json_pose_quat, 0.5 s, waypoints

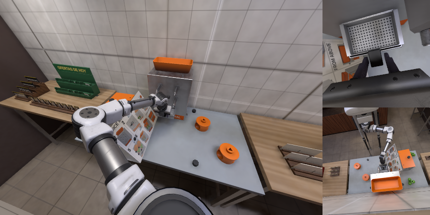R 818 142 146, 36 -2 -93, -3 -100 1, 45. Base. Camera 252 21 719, 74 19 -65, 24 -97 0
{"arm": {"position": [0.818, 0.142, 0.146], "rotation": [0.008, 0.983, -0.014, 0.185], "gripper": 0.045}, "base": [0.000, 0.000, 0.000]}

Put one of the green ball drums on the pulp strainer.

{"arm": {"position": [0.800, 0.143, 0.150], "rotation": [0.009, 0.982, -0.014, 0.186], "gripper": 0.053}}
